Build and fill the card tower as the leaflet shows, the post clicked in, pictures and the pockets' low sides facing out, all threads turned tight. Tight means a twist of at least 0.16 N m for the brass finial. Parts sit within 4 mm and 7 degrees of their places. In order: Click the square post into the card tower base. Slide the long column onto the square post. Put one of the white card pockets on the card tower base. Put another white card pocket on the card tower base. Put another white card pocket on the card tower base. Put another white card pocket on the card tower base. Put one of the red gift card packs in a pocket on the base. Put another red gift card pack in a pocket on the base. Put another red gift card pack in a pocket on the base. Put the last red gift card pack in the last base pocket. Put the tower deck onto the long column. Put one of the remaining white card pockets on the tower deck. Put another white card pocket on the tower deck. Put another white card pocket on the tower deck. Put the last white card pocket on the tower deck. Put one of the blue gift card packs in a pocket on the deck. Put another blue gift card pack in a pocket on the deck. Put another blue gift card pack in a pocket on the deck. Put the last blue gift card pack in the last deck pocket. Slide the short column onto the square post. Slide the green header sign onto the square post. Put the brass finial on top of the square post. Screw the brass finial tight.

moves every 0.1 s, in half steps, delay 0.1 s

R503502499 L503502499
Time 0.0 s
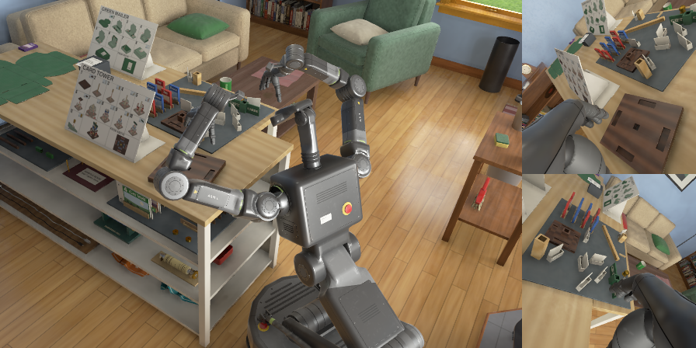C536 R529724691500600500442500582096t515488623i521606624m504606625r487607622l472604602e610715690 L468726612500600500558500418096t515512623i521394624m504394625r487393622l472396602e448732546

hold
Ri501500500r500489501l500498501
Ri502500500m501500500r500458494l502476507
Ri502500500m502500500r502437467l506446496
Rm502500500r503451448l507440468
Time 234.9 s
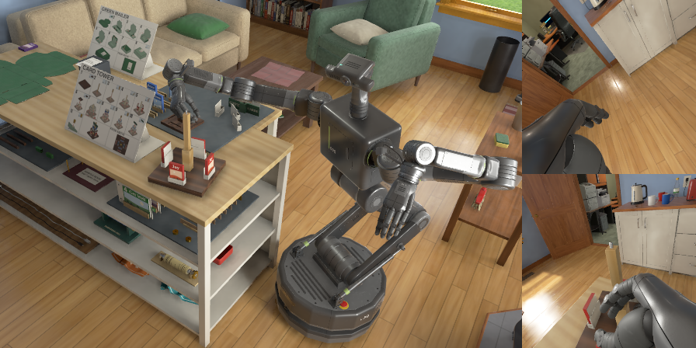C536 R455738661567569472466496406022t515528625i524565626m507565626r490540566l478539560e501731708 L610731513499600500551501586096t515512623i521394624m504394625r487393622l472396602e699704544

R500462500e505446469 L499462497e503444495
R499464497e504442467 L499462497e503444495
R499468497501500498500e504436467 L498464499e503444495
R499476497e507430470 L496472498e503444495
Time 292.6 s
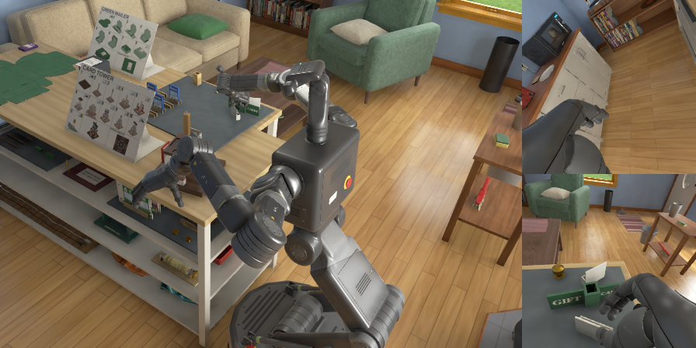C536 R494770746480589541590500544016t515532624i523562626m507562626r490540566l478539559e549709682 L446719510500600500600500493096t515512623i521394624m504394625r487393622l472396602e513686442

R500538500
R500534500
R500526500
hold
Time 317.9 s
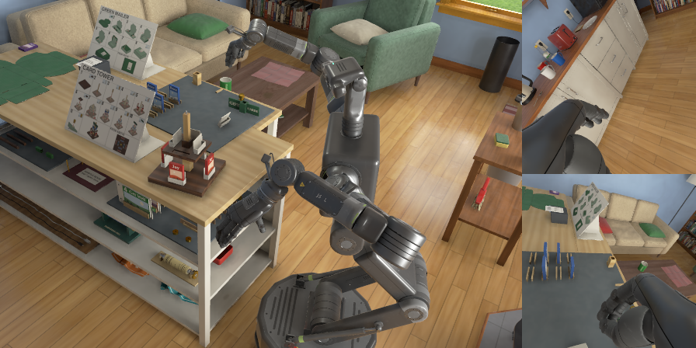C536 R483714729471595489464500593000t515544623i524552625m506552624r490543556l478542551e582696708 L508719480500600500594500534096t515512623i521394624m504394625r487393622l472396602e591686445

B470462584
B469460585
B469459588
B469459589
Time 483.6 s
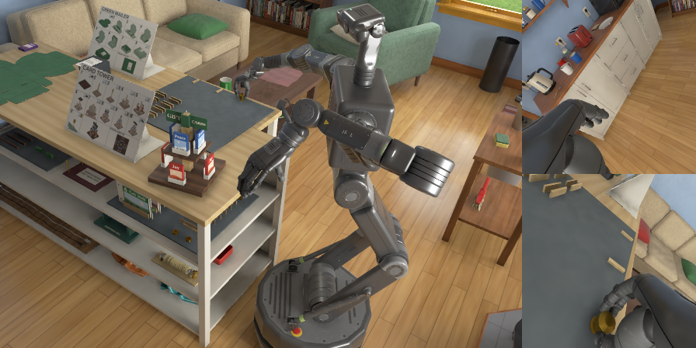C536 R500783795500600500420500560023t514526625i524564626m507565625r490540561l479539556e566702729 L515688497500600500590500544096t515512623i521394624m504394625r487393622l472396602e606653469

Rr500501497l500500498
hold
Rr500501498l500501498
R498494495
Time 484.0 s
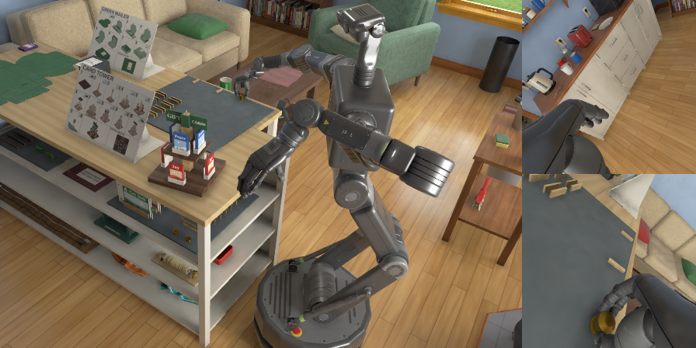C536 R500783795500600500420500560023t515526625i525564626m507565625r490541558l479539553e566702729 L515688497500600500590500544096t515512623i521394624m504394625r487393622l472396602e606653469

R496480489500496500500r500501498l500501499
R491464472501488503500l500501499
R482456443501478503500t502512497i498493498m499496498r499501499
R474450418503468503500i498492498m499495498r499501499l500501499
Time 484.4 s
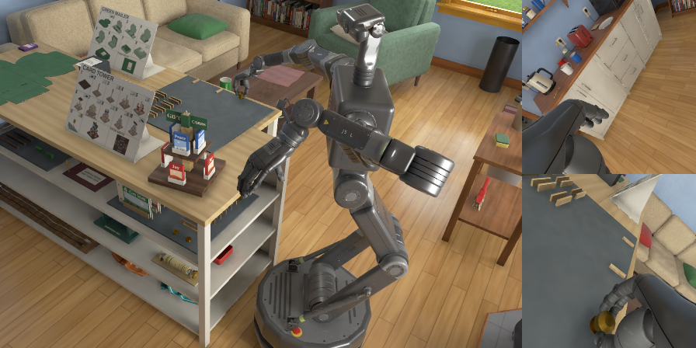C536 R498779791499600500417499556023t515526625i525564626m507565625r490542556l478541551e569698731 L515688497500600500590500544096t515512623i521394624m504394625r487393622l472396602e606653469

R469448404503464503500t502513497
R468446397502460505500t502514497i499491498
R467448395500458504500
R465450394500458504500
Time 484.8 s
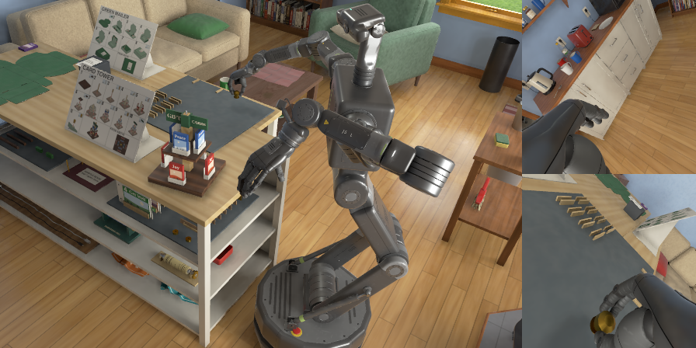C536 R493768772496600502406496533023t515526625i524564626m506565625r490543556l478542551e580689735 L515688497500600500590500544096t515512623i521394624m504394625r487393622l472396602e606653469

R465452394501458503500
R465452394500458504500e509486504
R466452396498460504500e499486502
R467452395498460504500
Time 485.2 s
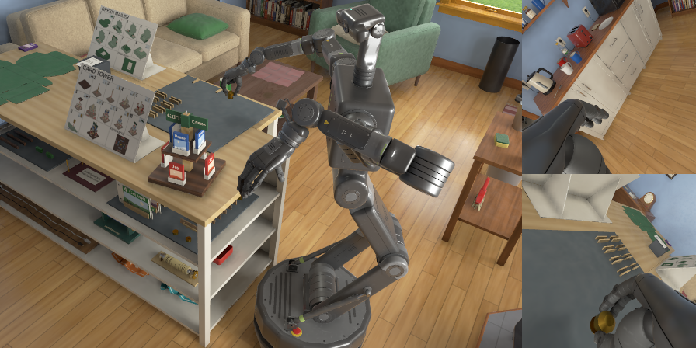C536 R486758752493600501400493506023t515526625i524564626m506565625r490543556l478542551e584686736 L515688497500600500590500544096t515512623i521394624m504394625r487393622l472396602e606653469

R465452394498458504500
R466454396498458504500
R464454396497458505500
R464454396497458505500
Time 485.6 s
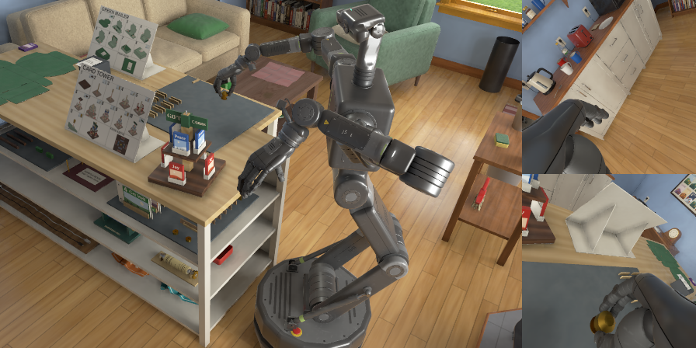C536 R480750733491600499402491481023t515526625i524564626m506565625r490543556l478542551e582684735 L515688497500600500590500544096t515512623i521394624m504394625r487393622l472396602e606653469

R466452396498460504500
R466452396498460504500e455488493
R466452396498460504500
R465454398496458505500
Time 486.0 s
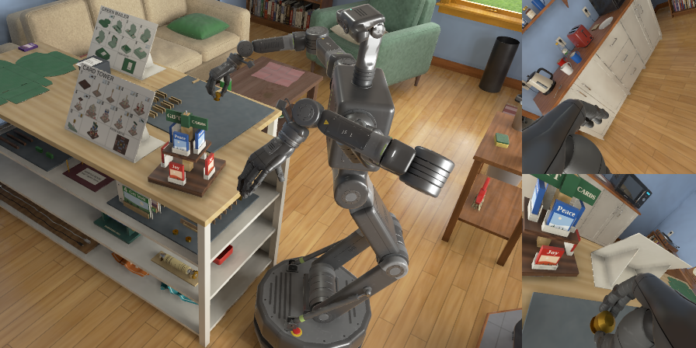C536 R473739710488599495413487452023t515526625i524564626m506565625r490543556l478542551e575683734 L515688497500600500590500544096t515512623i521394624m504394625r487393622l472396602e606653469

R466454396496458505500
R465454398497458503500
R463452397497460503500e429486472
R465452398497460503500e424482465
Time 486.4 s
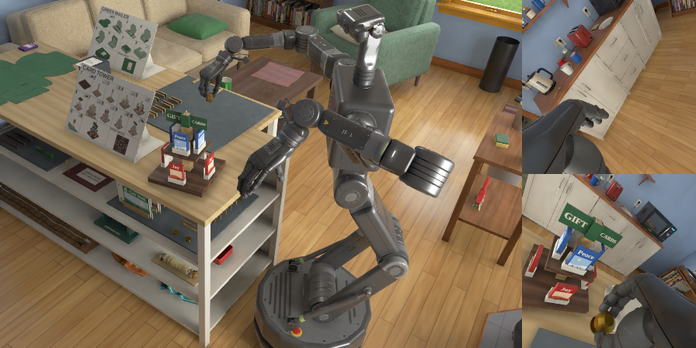C536 R466729689488599489431484429023t515526625i524564626m506565625r490543556l478542551e563682730 L515688497500600500590500544096t515512623i521394624m504394625r487393622l472396602e606653469

R466454396497460503500
R466454396496460505500
R465456398495460502500
R465454398495460502500
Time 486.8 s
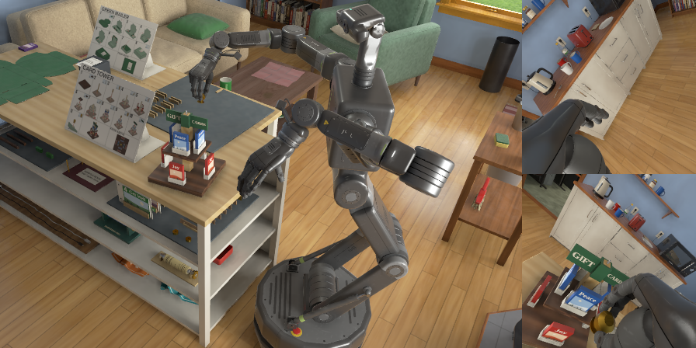C536 R460720669490598484453481414023t515526625i524564626m506565625r490543556l478542551e548679723 L515688497500600500590500544096t515512623i521394624m504394625r487393622l472396602e606653469

R464456396495458502500e413484425
R466462401497460503500
R468468411497464503500
R475480429497472501500
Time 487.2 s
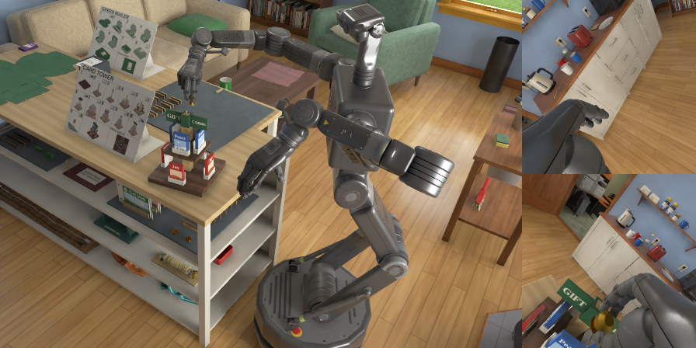C536 R453711648494598479479478405023t515526625i524564626m506565625r490543556l478542551e532677708 L515688497500600500590500544096t515512623i521394624m504394625r487393622l472396602e606653469

R485496451497482501500
R492504474497490501500
R497506492i498490497m500496499
hold
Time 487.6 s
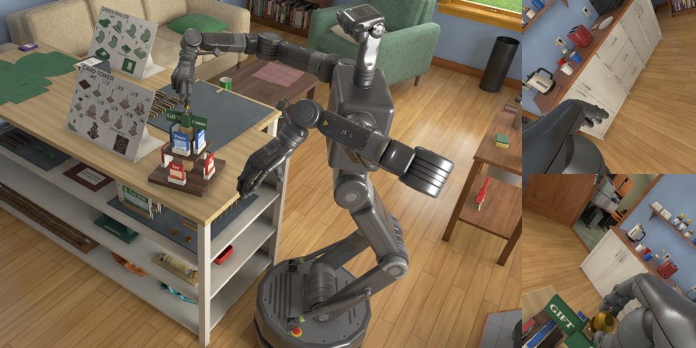C536 R450710639496597476491476403023t515526625i524564626m506565625r490543556l478542551e523678697 L515688496500600500590500544096t515512623i521394624m504394625r487393622l472396602e606653469

hold
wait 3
R503502503
hold
hold
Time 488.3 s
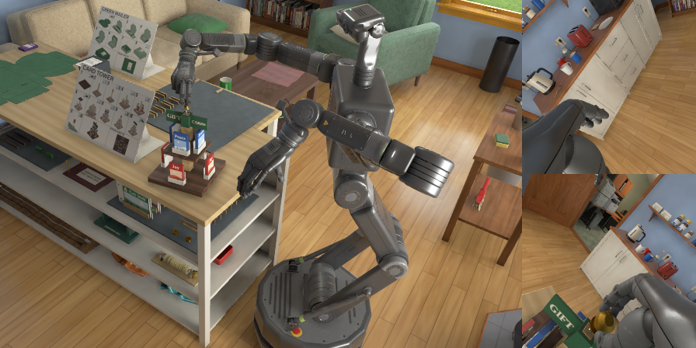C536 R450710639496597476491476403023t515526625i524564626m506565625r490543556l478542551e523678696 L515688497500600500590500544096t515512623i521394624m504394625r487393622l472396602e606653469

hold
R500510500502500496500
R500516500503500493500
R500518500
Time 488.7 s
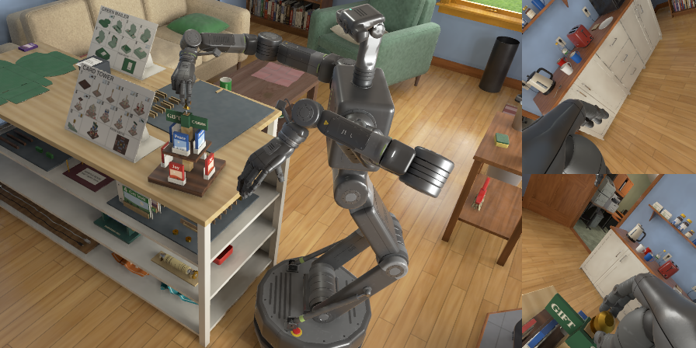C536 R450711639498597477491477403023t515526625i524564626m506565625r490543556l478542551e523678696 L515688497500600500590500544096t515512623i521394624m504394625r487393622l472396602e606653469

R499512502
R499508502
R500506500
R501504498
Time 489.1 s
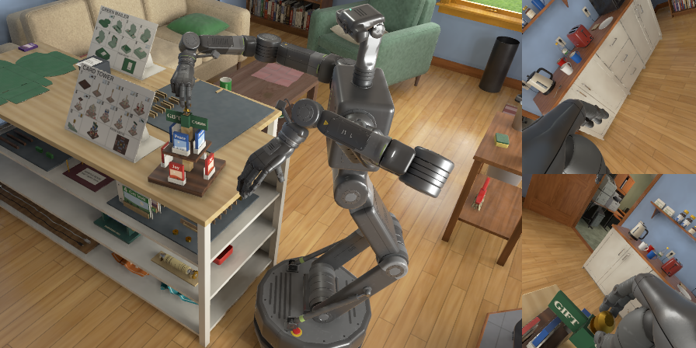C536 R450713639499597478490478403023t515526625i524564626m506565625r490543556l478542551e522679695 L515688497500600500590500544096t515512623i521394624m504394625r487393622l472396602e606653469

R502504496
hold
R500504496503500499500
R499504493510500498500
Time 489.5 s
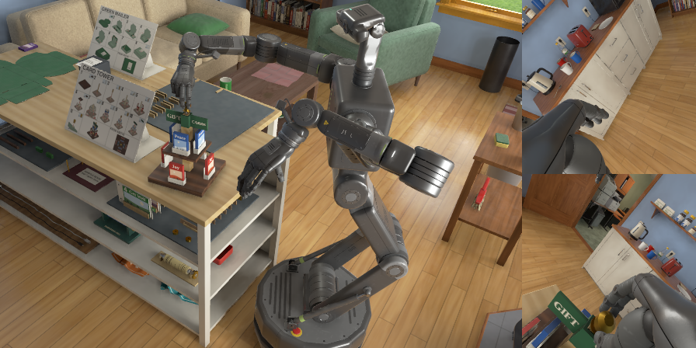C536 R450713639499597478490478403023t515526625i524564626m506565625r490543556l478542551e522679695 L515688497500600500590500544096t515512623i521394624m504394625r487393622l472396602e606653469

R500504491518498499500
R500502491522498499500e492472479
R501500494523500497500e491466476
R501500494521500497500
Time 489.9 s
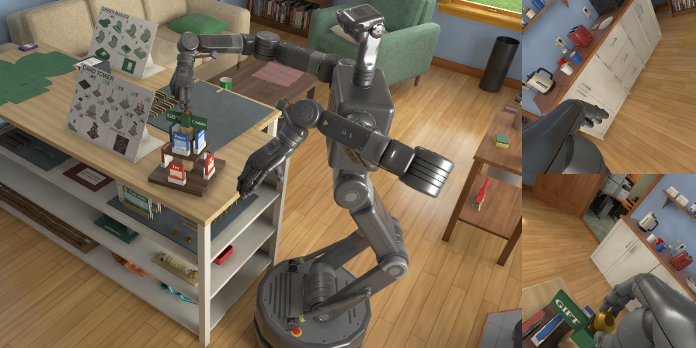C536 R450714638500599487491487401023t515526625i524564626m506565625r490543556l478542551e521676692 L515688497500600500590500544096t515512623i521394624m504394625r487393622l472396602e606653469

R500502496519500498500
R501502498512500499500
R502506501
hold
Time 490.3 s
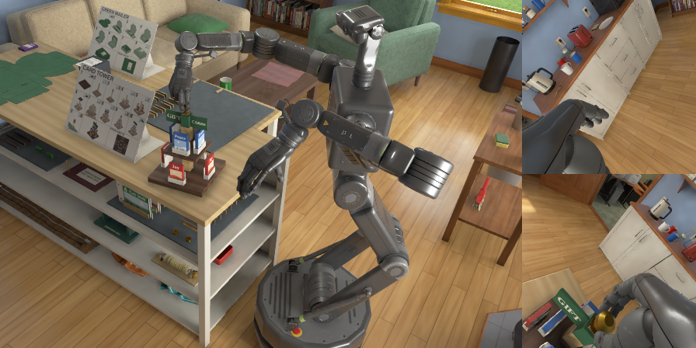C536 R450714637502600500491500400023t515526625i524564626m506565625r490543556l478542551e519672688 L515688496500600500590500544096t515512623i521394624m504394625r487393622l472396602e606654469

hold
R502500501500500500500
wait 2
R501502503499500502500
R501504503498506504500
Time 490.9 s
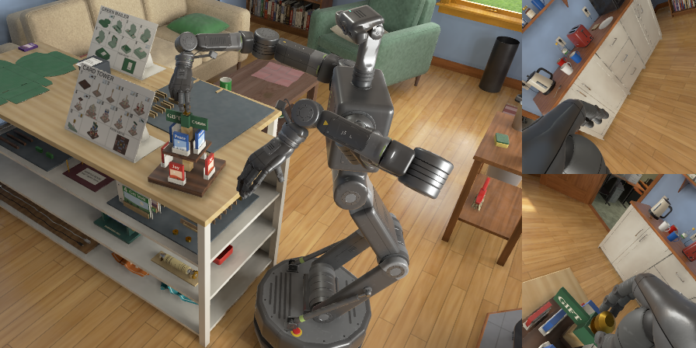C536 R450714637502600500490501400023t514526625i524564626m506565625r490543556l478542551e519672688 L515688496500600500590500544096t515512623i521394624m504394625r487393622l472396602e606654469

R501506503500542504500
R501504503502580501500
R503504503500596500500e545452560
R501504503499594502500
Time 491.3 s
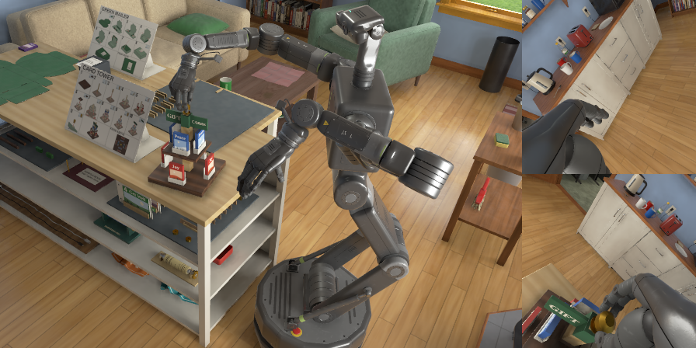C536 R450714637500600501457501410023t514527625i524564626m506565625r490543556l478542551e524670695 L515688497500600500590500544096t515512623i521394624m504394625r487393622l472396602e606654469

R501504503499590502500e533424515
R502504501500586500500
R501504503500586500500e515412467
R501504503500586500500
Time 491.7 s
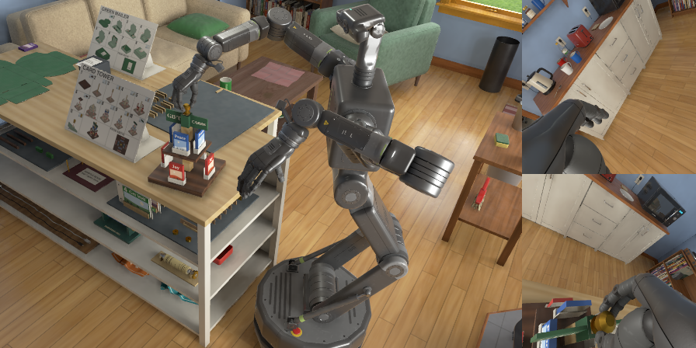C536 R450714637500600500414500450023t514527625i524564626m506565625r490543556l478542551e530657699 L515688496500600500590500544096t515512623i521394624m504394625r487393622l472396602e606653469

R501504503500588500500e497446450
R501504503500592500500e484474449
R501504503500600500500e471494443
R501504503501608498500
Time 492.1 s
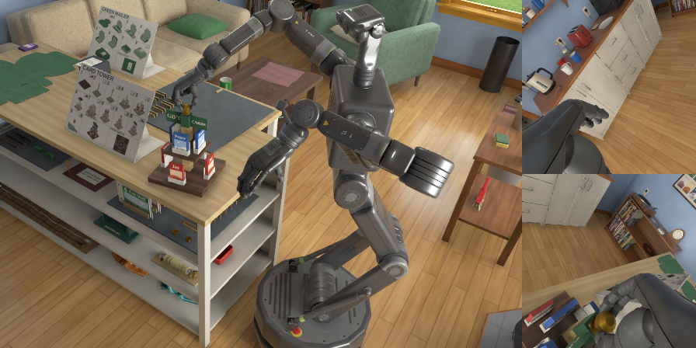C536 R450714637500600499400500508023t514527625i524564626m506566626r490543556l478542551e530646691 L515688496500600500590500544096t515512623i521394624m504394625r487393622l472396602e606653469

R501504503501610498500
R500504500503610499500e457522412
R502504501502608501500e453548421
R501504503500608500500t501506499i499495499m500498500
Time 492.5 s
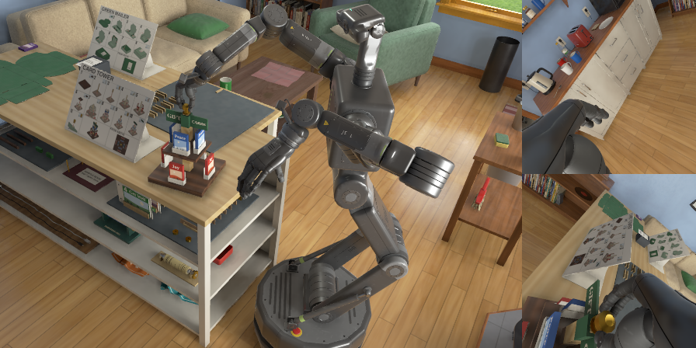C536 R450714637500600500432500573023t514527625i524564626m506565625r490543556l478542551e523646675 L515688496500600500590500544096t515512623i521394624m504394625r487393622l472396602e606653469

R501504503500608500500t501500500i500500501m500499500
R502504501501588498500t500499500i500501500m500501500
R503506499501548498500t500499500i500502500m500502500
R502504501t500499500i500502499m500503500
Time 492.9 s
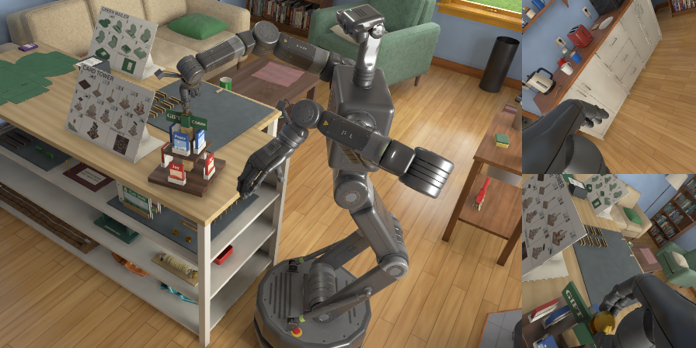C536 R450715637500600501490499600026t514525625i525566627m506566626r490543556l478542551e516656659 L515688496500600500590500544096t515512623i521394624m504394625r487393622l472396602e606653469

Rt500498500i500503500m500503500
Rt501494500i499509499m500507500r500499504l500499503
Rt501495499i499507499m500505499
Ri499504499r500498507l501498506
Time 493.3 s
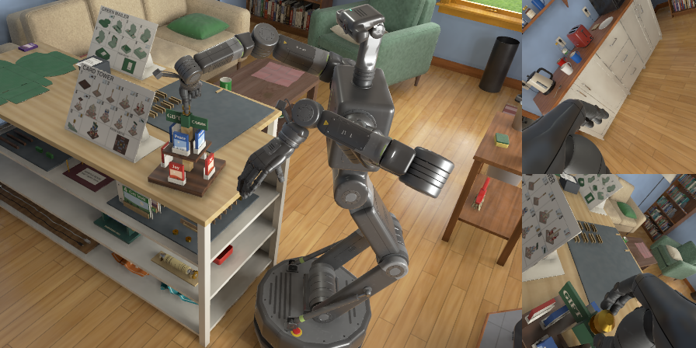C536 R450715637500600501492499600036t515521625i524572626m506572626r490542558l478541552e515657657 L515688496500600500590500544096t515512623i521394624m504394625r487393622l472396602e606653469

Rt500500499r500499504
R501504503498490499500i500499500r500500504l500500503
R501504503498476499500r500500502l500500502
R500504504499446502500r500500502
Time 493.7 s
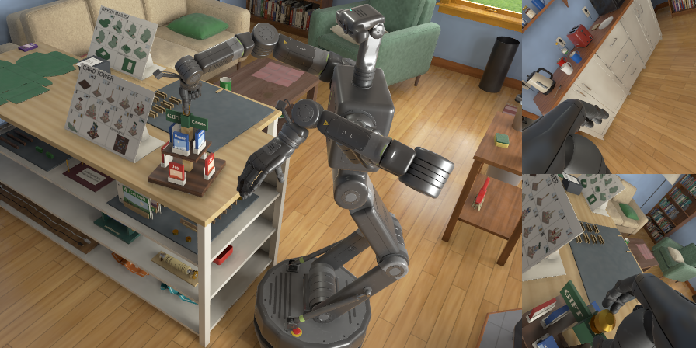C536 R450715637500600500488500599038t515520624i524574625m506573625r490541563l478540557e515657658 L515688496500600500590500544096t515512623i521394624m504394625r487393622l472396602e606653469

R500504504499416502500r500500502e522464576
R501502503500396500500l501500501
R501502503500390500500
R502502501498388499500e537492601
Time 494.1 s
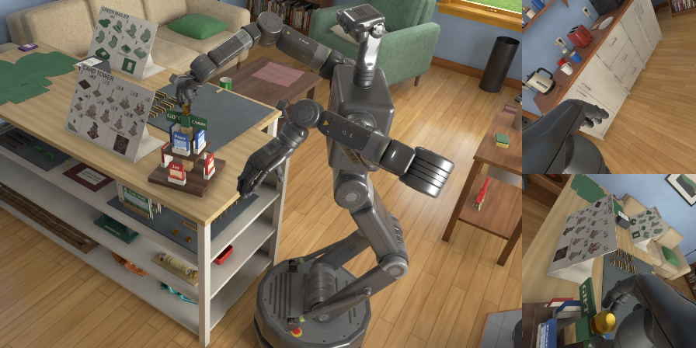C536 R450715637500600500436500577038t515520624i524573625m506574625r490541566l478539559e519652671 L515688496500600500590500544096t515512623i521394624m504394625r487393622l472396602e606653469

R501502503498388499500
R501502503500390500500r500499500
R501502503499394502500e531532580
R499502502497398501500t500504500i500495500m500496500
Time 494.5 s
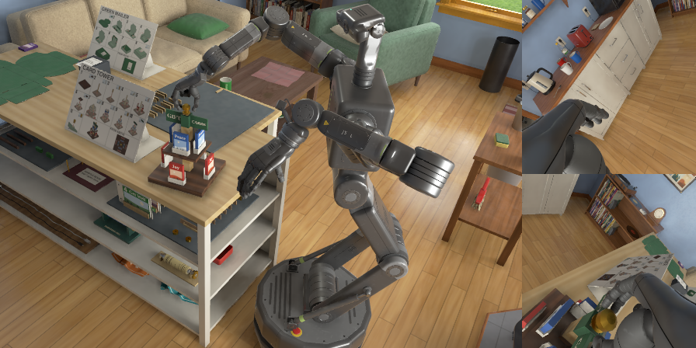C536 R450715637500600501401500512038t515520624i524573625m506574625r490540566l479539559e526653691 L515688497500600500590500544096t515512623i521394624m504394625r487393622l472396602e606653469

R499502502498404499500
R497502503498410499500i500495500m500496500
R497502501500412500500t500503500i500495500m500496500
R497502501499414502500i500495500m500496500e482584505
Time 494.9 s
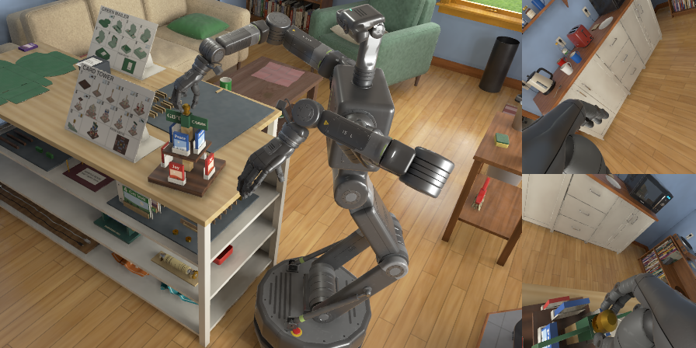C536 R450715637500600500414500449030t515524624i524568625m506569625r490540566l479539559e529662701 L515688497500600500590500544096t515512623i521394624m504394625r487393622l472396602e606653469

R499504502500410500500t500503500i500495500m500496500e473590487
R500506504500406500500t500499500i500495500m500496500
R501504503500414500500t500501500i500498499m501500500
R502504501500448500500t500505499i499496498m500499499r500500499l500500499
